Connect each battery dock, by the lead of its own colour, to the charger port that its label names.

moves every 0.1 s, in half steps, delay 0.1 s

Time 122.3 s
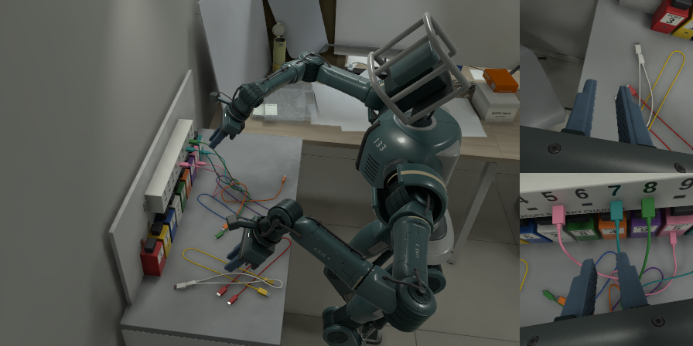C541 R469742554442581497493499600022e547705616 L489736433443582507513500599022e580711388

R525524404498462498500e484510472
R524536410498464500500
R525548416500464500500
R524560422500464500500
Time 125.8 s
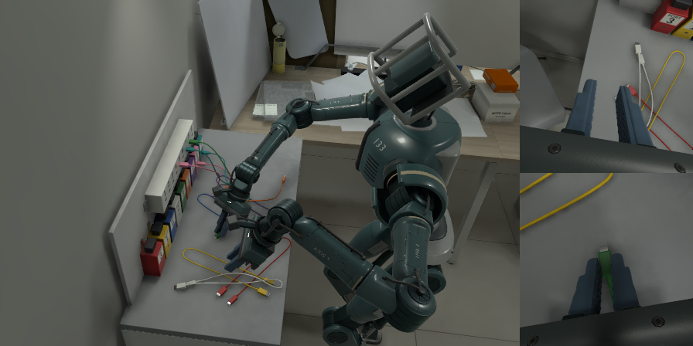C541 R475797511459582459429499570012e541735593 L489736433443582507513500599022e580711388

R499446504500512500500
R497438506500522498500e493460507
R490444517500530500500
R484458530500536500500
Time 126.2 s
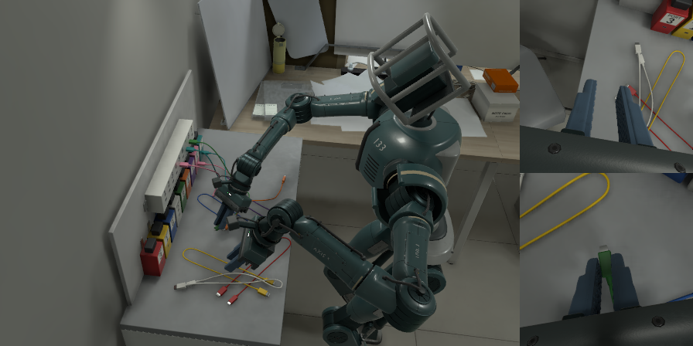C541 R474787512456582462435500576012e540730594 L488736433443582507513500599022e580711388

R478478543500538500500
R474492550500538498500
R475500552500540498500
R475502552502540500500
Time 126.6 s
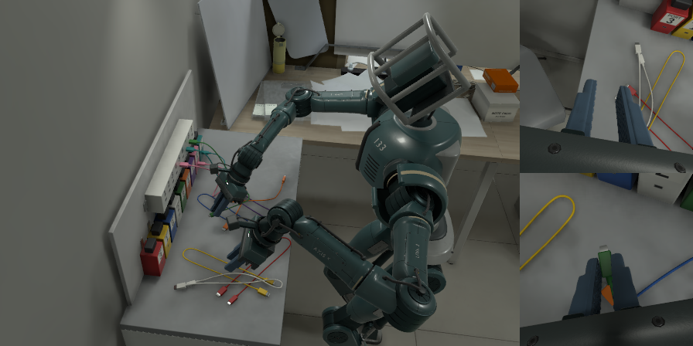C541 R469781522448582477461500592012e540727597 L489736433443582507513500599022e580711388

R474504550502538500500
R474508550500538500500e500498498
R472514550500538500500e499500494
R470518548500538500500e498504488
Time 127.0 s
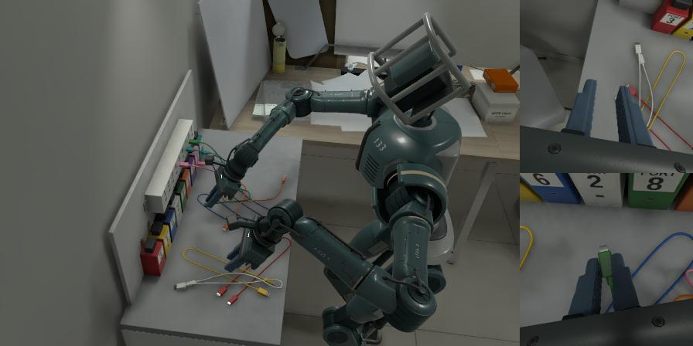C541 R464782533443582493489500599012e540727596 L488736433443582507513500599022e580711388

R463524539500536500500
R456528530500530500500
R460528516500518500500
R467522508
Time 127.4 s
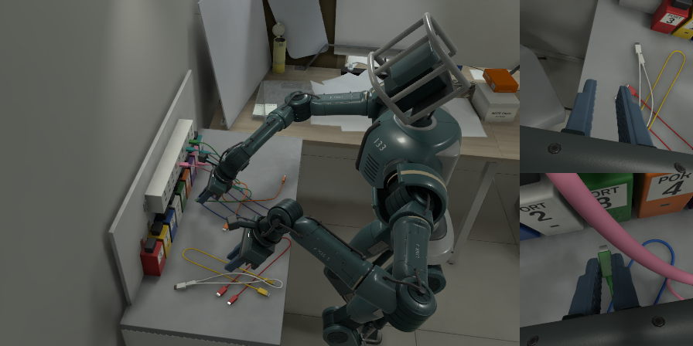C541 R457787540444582506511501599012e539729591 L489736433443582507513500599022e580711388

R480512503
hold
R500498498500500500500
hold
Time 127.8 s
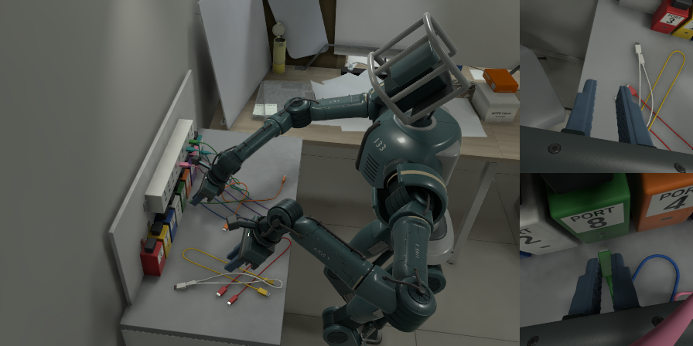C541 R452790541444582507514501599012e539731586 L489736433443582507513500599022e580711388

hold
R493498505
R485496508
R485498506
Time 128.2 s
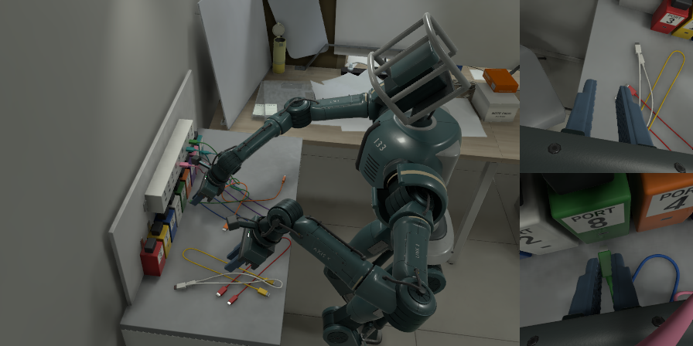C541 R451789542444582508514500599012e538731586 L489736433443582507513500599022e580711388

R488502502
R490504501
R490502501
R488500502
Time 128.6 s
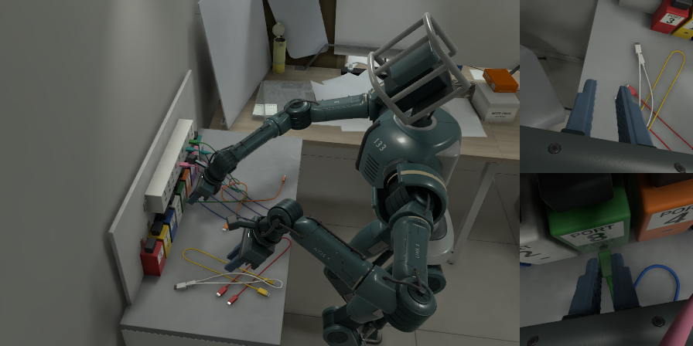C541 R449790542444582508514500599012e538731583 L489736433443582507513500599022e580711388

R486500502
R480500503
R476500505
R474500503
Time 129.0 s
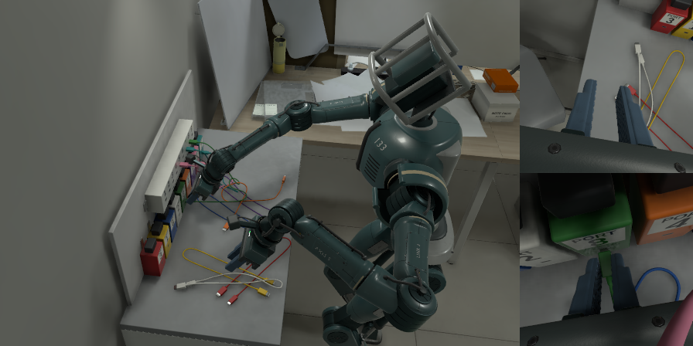C541 R448789542445583508514500599012e538731581 L489736433443582507513500599022e580711388

R474500503
R472500504
hold
hold
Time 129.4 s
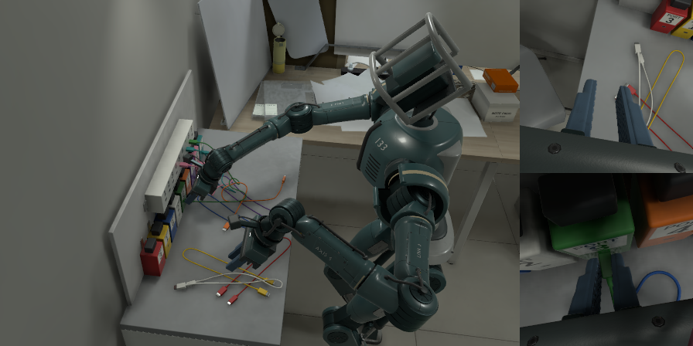C541 R447790542447584508514500599013e538731578 L489736433443582507513500599022e580711388

hold
R486498502
R496498501
R498498500
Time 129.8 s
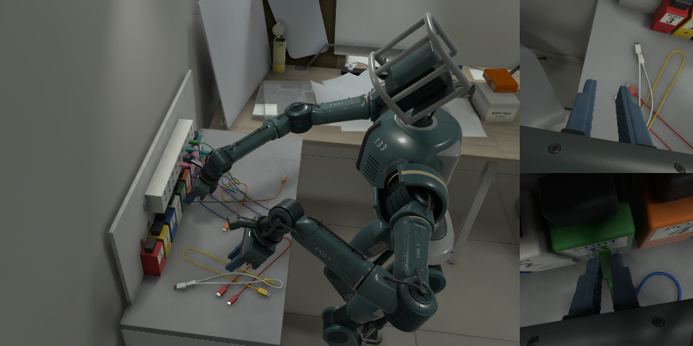C541 R447790543446584508514500599012e538731579 L489736433443582507513500599022e580711388

R498498500501500504510
R498498500500500502507
hold
hold
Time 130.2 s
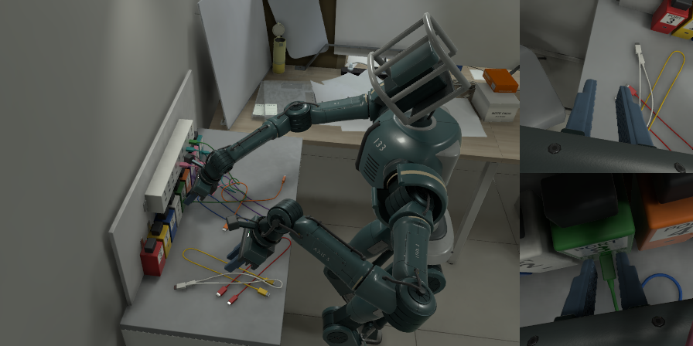C541 R447789542444583508514500599019e538731581 L488736432443582507513500599022e580711388

hold
hold
R512488498
R528472496e501478538
R548450496e502468556
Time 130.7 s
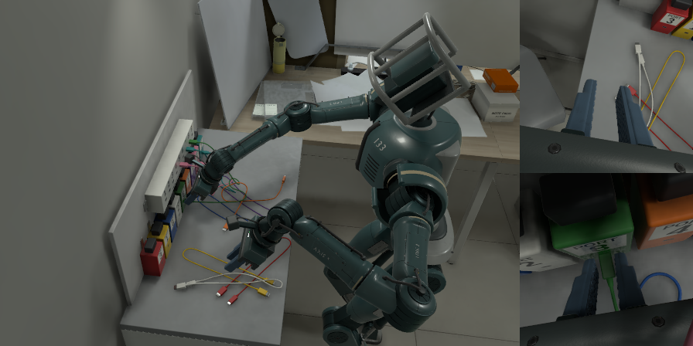C541 R449788542444582508514500599019e538729585 L488736433443582507513500599022e580711388

R566438495e505464564
R578430496500498500500e509462567
R582430497500494500500e510462561
R576436498500482498500e514462561
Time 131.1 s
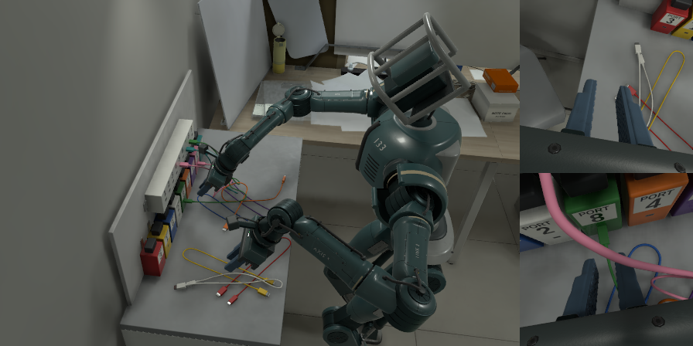C541 R463775541443582507513500599019e540721599 L488736433443582507513500599022e580711388

R568446499499470496500
R561456500501464494500
R555464503501462494500
R553474507501460494500
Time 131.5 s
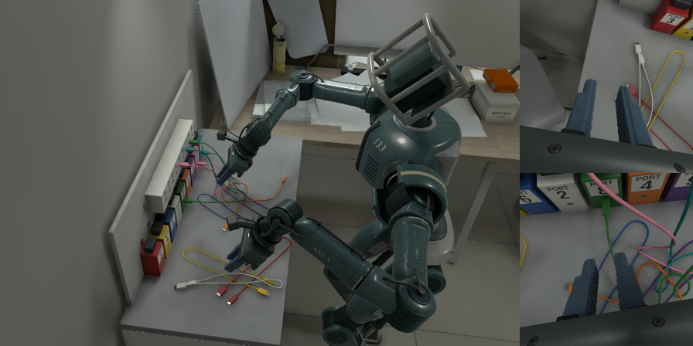C541 R477764541445584495491500600019e544716611 L489736433443582507513500599022e580711388

R554482511501460494500
R553492517501460494500
R552500523501460496500
R552510527501462496500
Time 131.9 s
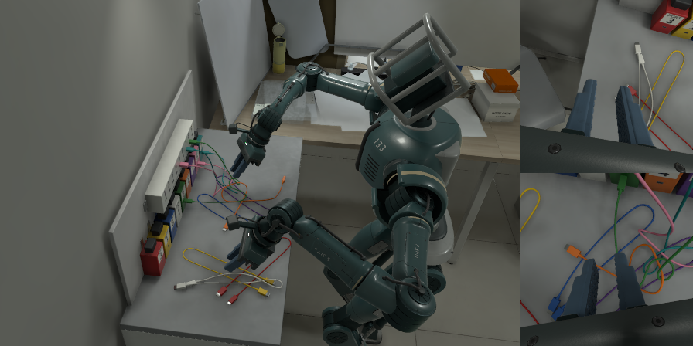C541 R488761544452586481463500593019e551716623 L489736433443582507513500599022e580711388

R550516530501462496500
R550518530501462496500
R551518532501460496500e542500543
R549516532503460496500e542502539
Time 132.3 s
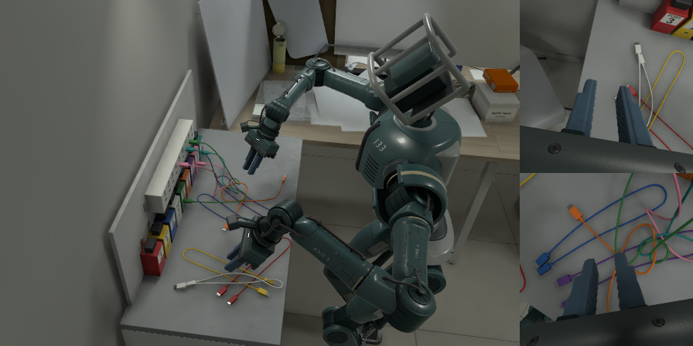C541 R500764550461587469438500579019e560717633 L488736433443582507513500599022e580711388

R549516532503462496500e539502533
R550518530503462496500
R551518532504460497500
R549516532504460497500
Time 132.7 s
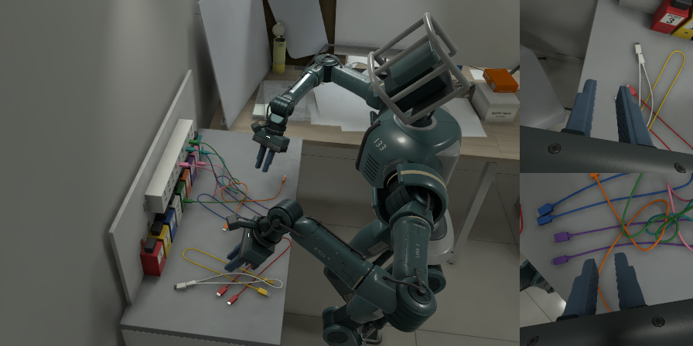C541 R509767556472589463421500561019e567718639 L489736433443582507513500599022e580711388

R551518532504462497500
R555518533504462497500
R559520536504466499500
R553518533504478499500
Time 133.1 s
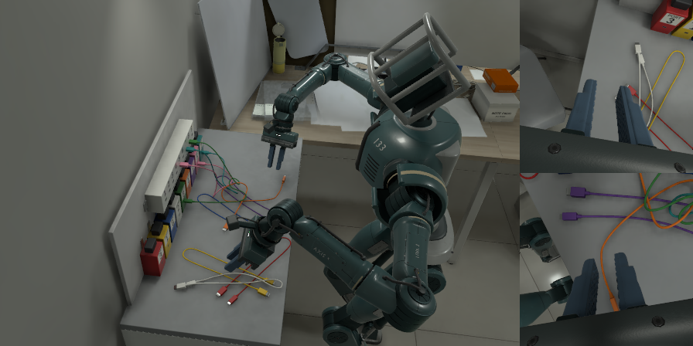C541 R521771564486590459406500533019e578720646 L488736433443582507513500599022e580711388

R542514527
R522508513
hold
R500500500
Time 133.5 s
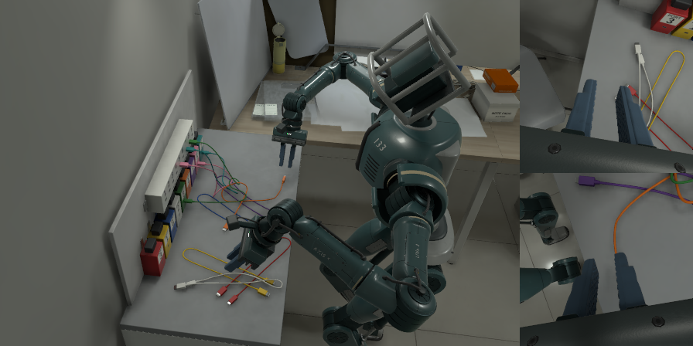C541 R528774569488591459404500527019e584720648 L489736433443582507513500599022e580711388

hold
hold
B500495500
B500487501
B499478501
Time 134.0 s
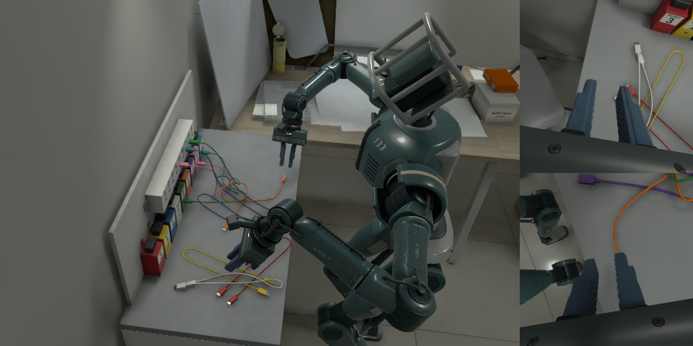C541 R529773570489591460404500527019e584720649 L489736433443582508513500599022e580711389

B499474501
B499474501
B500480501
B500488500
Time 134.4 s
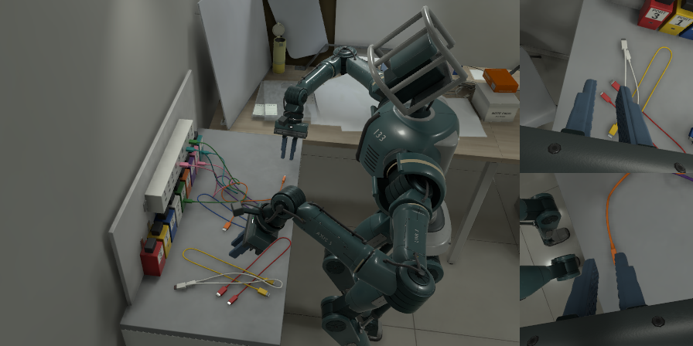C541 R530774580489591459404500526019e585720659 L491736444443582507513500599022e582711399

hold
hold
hold
hold
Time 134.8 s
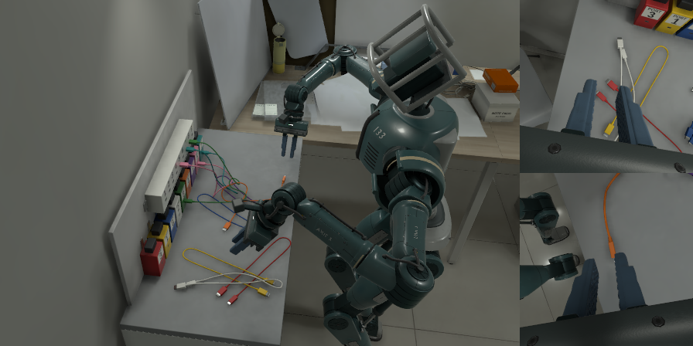C541 R530774582489591459404500527019e585720662 L491736445443582507513500599022e582711402

hold
R501516504
R499536506
R497560510
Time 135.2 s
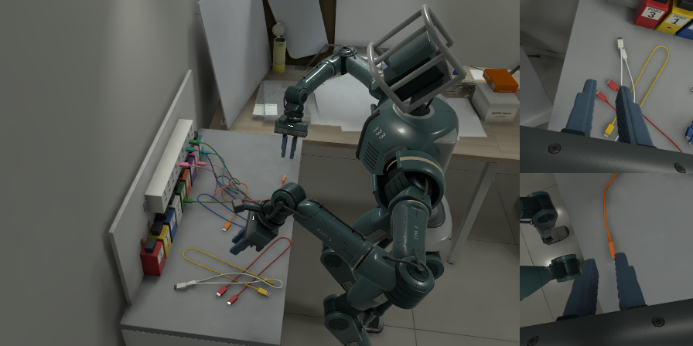C541 R531776582489591459404500526019e585720662 L491736445443582507513500599022e582711402

R497574510
R501568506
R500548502
R500524500
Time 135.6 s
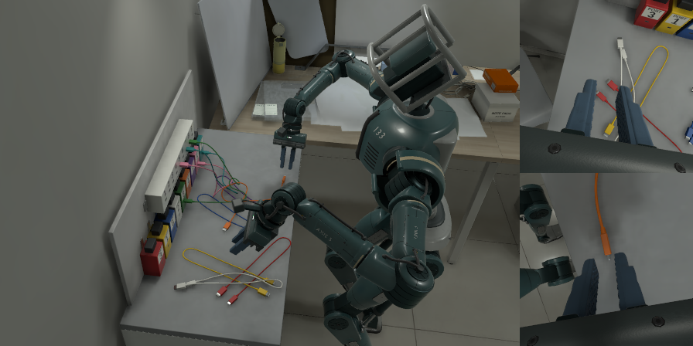C541 R530791584489591459404500526019e586726661 L491736446443582507513500599022e582711402

R500508500
hold
hold
R497512496
R495524493500498500500
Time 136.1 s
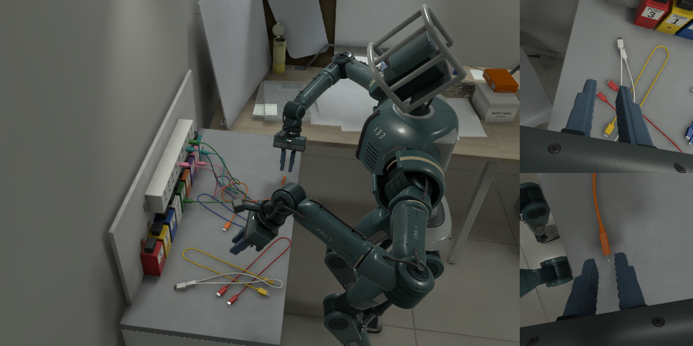C541 R530792584489591459404500526019e586727661 L491736446443582507513500599022e582711402

R497528492
R499524496
R500514500
hold
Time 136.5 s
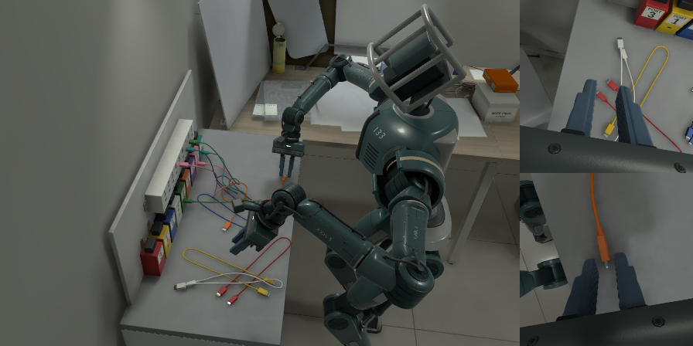C541 R530797583489591459403500526019e584729660 L491736446443582507513500599022e582711402

R500500500
R500500500500500500481
hold
hold
hold
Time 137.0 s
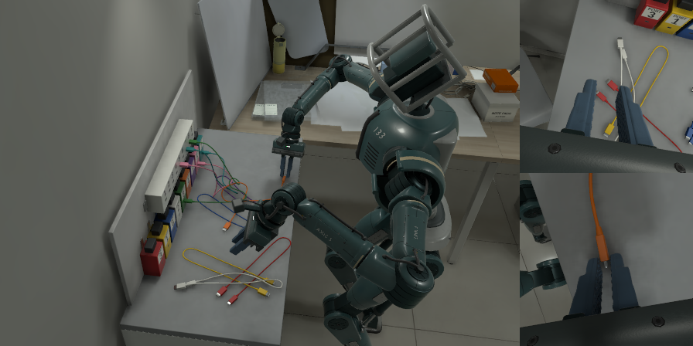C541 R529797583489591459403500526008e584729660 L491736446443582507513500599022e582711402

hold
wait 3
R500486500
R498468498
R492444497498498502500e501474506
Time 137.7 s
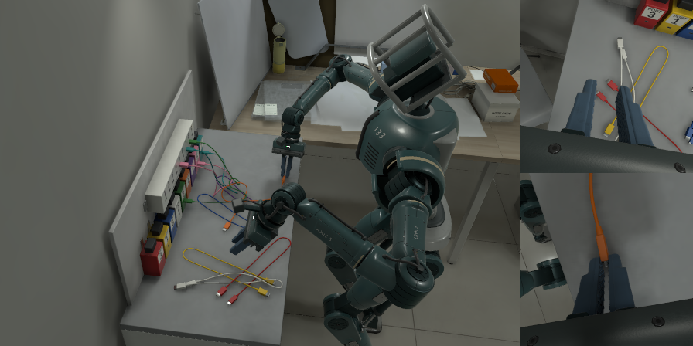C541 R529795583489591459403500526007e584728660 L491736446443582507513500599022e582711402

R485432496497496506500
R481440494494490517500
R481458492491484525500
R481472492490482530500
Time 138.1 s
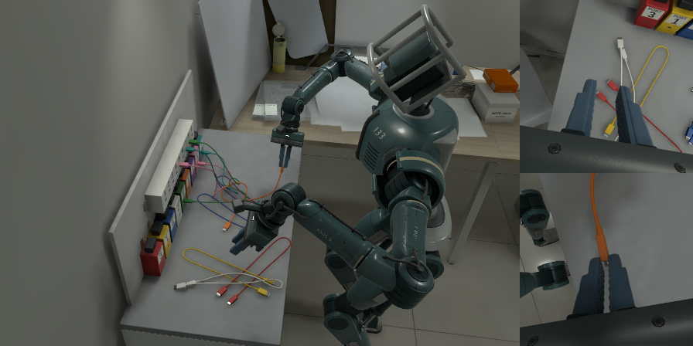C541 R526783582484588456402492521007e586724662 L491736445443582507513500599022e582711402

R481480492490482532500
R479482493488482532500
R479484491488482532500 L501500504
R477486491488482532500 L502502518
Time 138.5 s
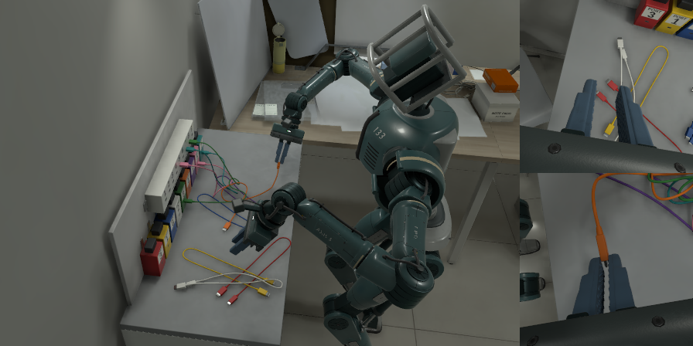C541 R522778580471579446405471509007e590725663 L491736446443582507513500599022e582711402

R479486493488482532500 L505506540500502500500
R477486493488482532500 L509508567500504500500
R477488491490484530500 L514510591500508500500
R477490491490484530500 L515512603500512500500
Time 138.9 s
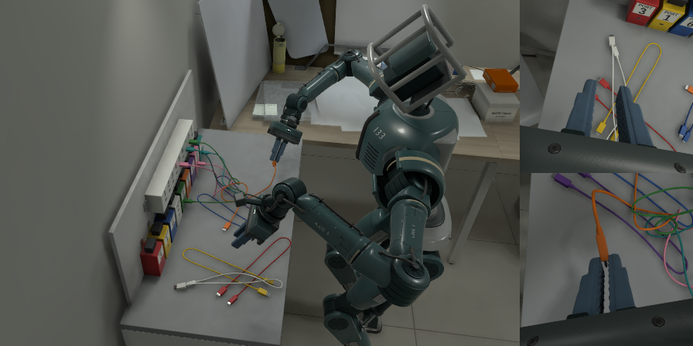C541 R517775578462566436413450500007e593727664 L492737456443582508515500599022e577709403

R477490491488482532500 L516514607500516500500
R475490491488482532500 L517512611500518500500e443468528
R475490491490482532500 L517512611500518500500e438468534
R477488491490482532500 L516512609502516500500e437468541
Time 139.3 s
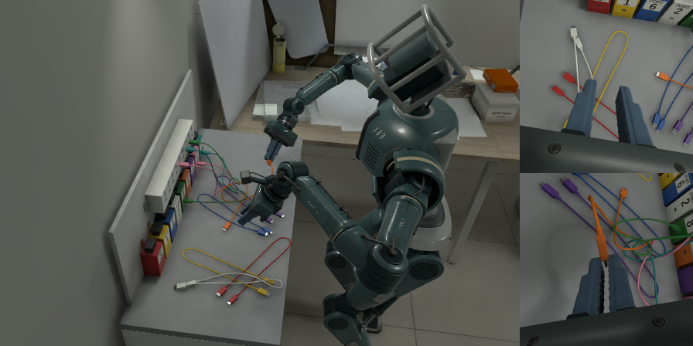C541 R512773576457552426427432494007e593731663 L496740479444582514526501597022e564702410

R477488491490482532500 L516514609502516500500e434474547
R477488491490482534500 L514512609500518500500e431474555
R477490491490482534500 L514512609500518500500e432476563
R477490491488482532500 L516512609502518500500e435478571
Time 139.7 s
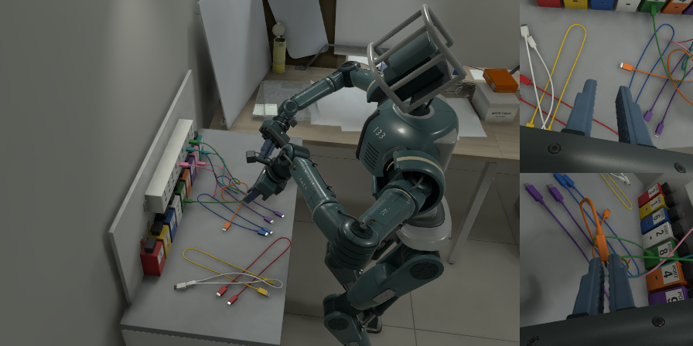C541 R507771575457538418443418492007e593738661 L499742499446582520536501593022e553698418

R475488491488482532500 L516514609502518500500e437482577
R475488491490482534500e487560465 L516512609502518500500e442484580
R475488491490482534500e485564460 L516512609500516500500
R477488493488482532500e482562454 L516512609500516502500
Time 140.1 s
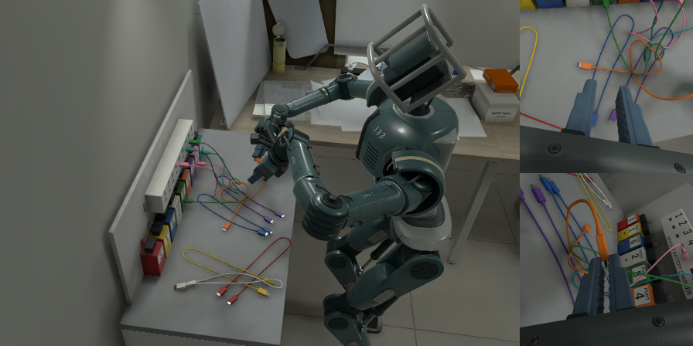C541 R502769573463520409468406493007e590753653 L502745526450582528549500587022e537693439

R477488493488482532500e475556449 L516514609500518502500
R475488491490484532500e470552443 L510516608502516500500
R470488490491486527500e465556430 L502520607502514500500
R468488490495488521500e464548428 L482530597502510500500
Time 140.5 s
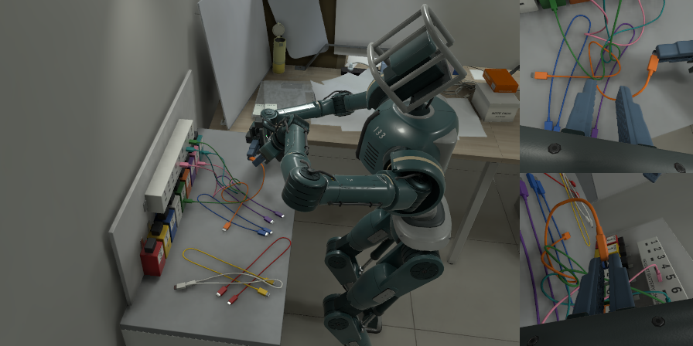C541 R496766571472504404491400498007e584765641 L505749549453582533558501581022e528693459

R472490489496492513500e468534440 L468536583
R483492492e479516466 L463534557500502500500
R494496497e494504489 L468526534
Re500500498 L481514513
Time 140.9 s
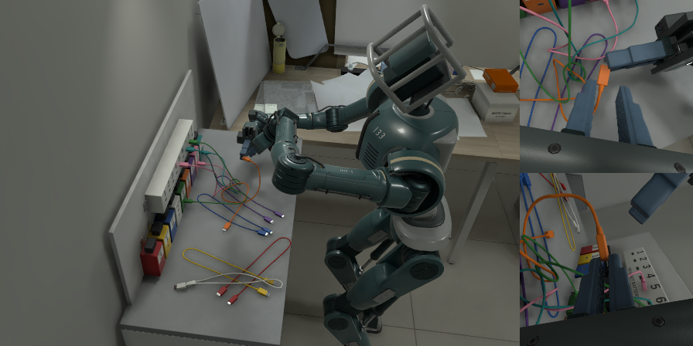C541 R492765569477500403499400501007e580769632 L499755564454582535561501579022e526697471

hold
hold
hold
hold
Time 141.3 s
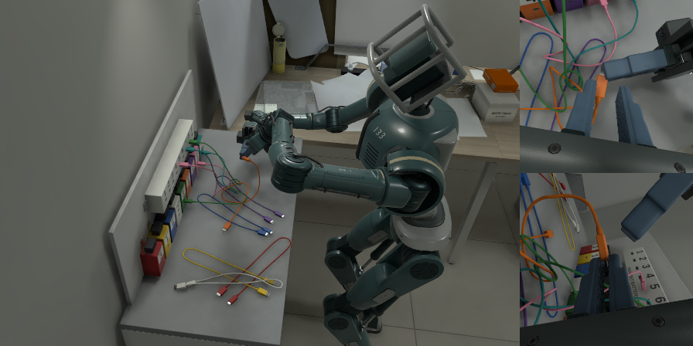C541 R492764569477500403499400501007e579769632 L497757565454582535562501579022e525698473

hold
L494514499500502500500
L490528499
L492532499498502500500
L496524503
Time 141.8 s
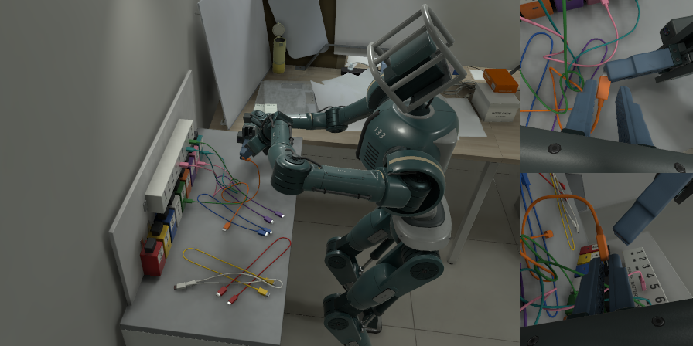C541 R492764569477500403499400500007e580769632 L496760565455582535562501578022e525701473

L498514502
hold
hold
L500500500500500500478
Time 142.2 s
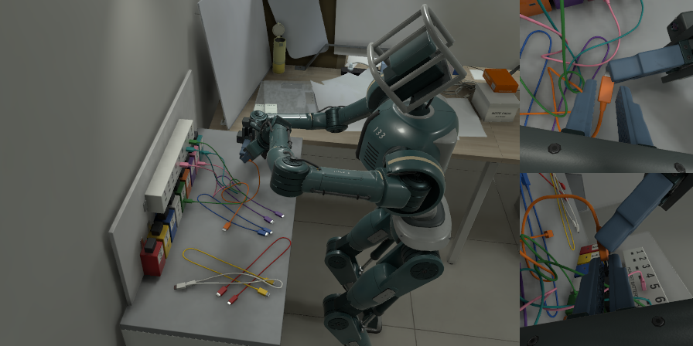C541 R492764569477500403499400500007e580769632 L495763566455582535563501578022e524702473

hold
hold
hold
hold
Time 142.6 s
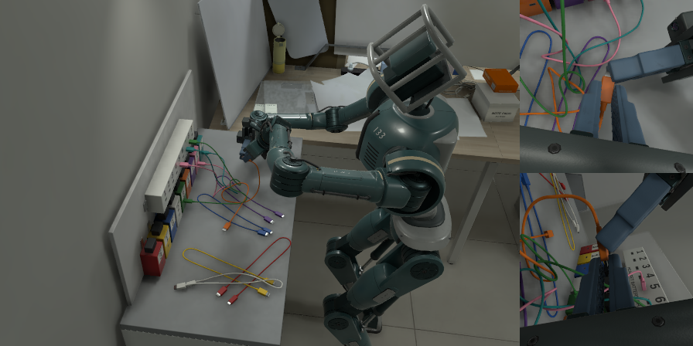C541 R492764569477500403499400500007e580769632 L495763566455582535563502578012e524702473

hold
hold
hold
R500500500500500500515
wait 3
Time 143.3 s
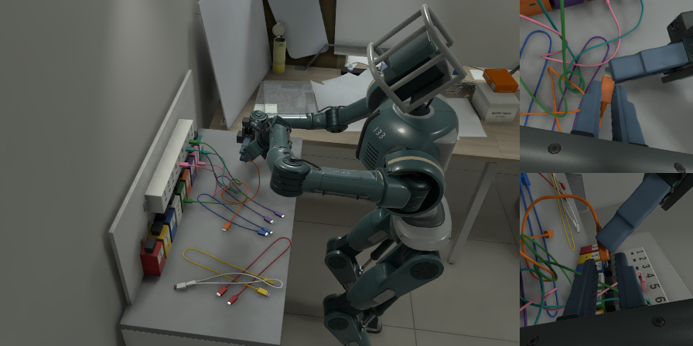C541 R492764569477500403499400500022e579769632 L495763566455582535563501578012e524702473

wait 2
R495500507
R487500522e489500489
R478500533e484502482
R476500533e479502479
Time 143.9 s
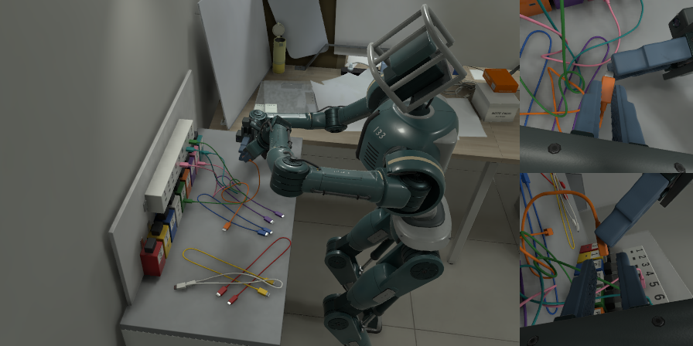C541 R491764571477500403499400500022e579769631 L495763566455582535563501578012e524702473

R481500525e484500482
R492500513e491500491
hold
hold
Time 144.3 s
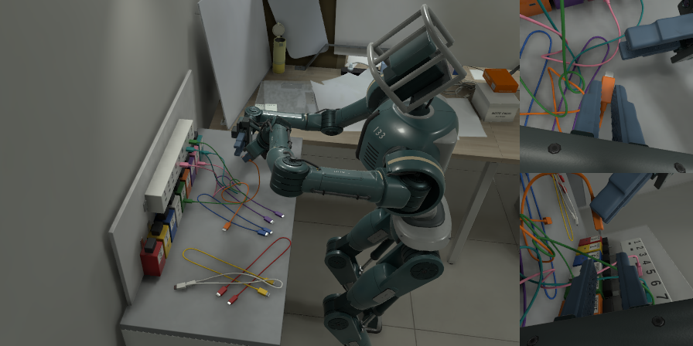C541 R487764576477500403499400501022e575769628 L495763566455582535563501578012e524702473

hold
R489490509 L492502487
R479478521500502500500 L482508472500496500500
R477466537497508494500 L473516461500486500500
